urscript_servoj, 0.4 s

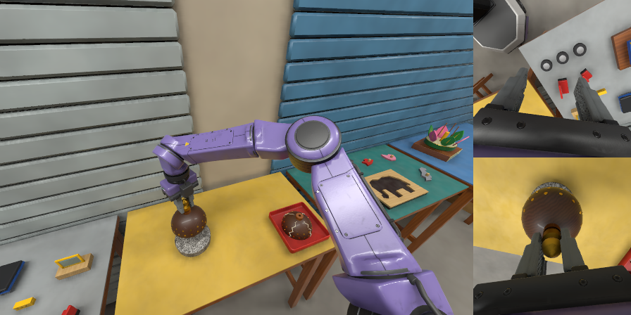R joints 121 18 55 81 99 87 6, 553 -84 1009, 0 0 -100, 31 -95 0, 27. L joints 145 101 59 136 -20 -147 54, 320 360 1056, 0 0 -100, 71 71 0, 70. Torso joints 749. Base. Head -29 36. Camera 126 -42 1482, 71 -39 -58, -48 -88 0
servoj([2.1130, 0.3143, 0.9574, 1.4204, 1.7213, 1.5237, 0.0990]) # right
rq_move(181) # right
servoj([2.5266, 1.7557, 1.0238, 2.3673, -0.3517, -2.5592, 0.9392]) # left
rq_move(65) # left
set_torso([0.749])
set_base([0.000, 0.000, 0.0000])
set_head([-0.4991, 0.6205])

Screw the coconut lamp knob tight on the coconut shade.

servoj([2.1474, 0.2853, 0.8975, 1.4170, 1.7950, 1.4819, 1.1311]) # right
rq_move(210) # right
servoj([2.5280, 1.7539, 1.0191, 2.3664, -0.3574, -2.5539, 0.9352]) # left
set_base([0.000, 0.000, 0.0006])
